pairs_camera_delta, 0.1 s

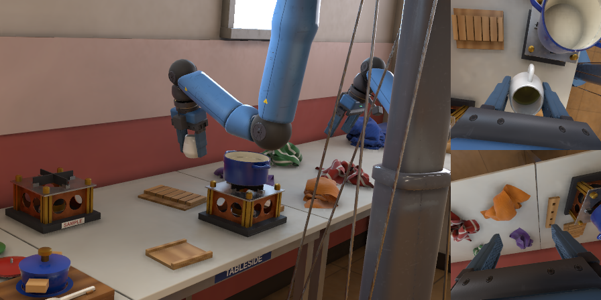R 357 -64 1883, -39 80 46, -65 12 -75, 94. L -90 -2 1667, 10 90 41, 75 20 -63, 57. Base. Camera 613, 7 -97 -23

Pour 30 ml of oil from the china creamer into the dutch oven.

R: position x=+0 y=+0 z=+0 | L: position x=+41 y=-9 z=+25 rotation rx=+0.8 ry=-0.3 rz=-0.9 grip=-10 | base forward=+0 left=+0 turn_left=+0.0
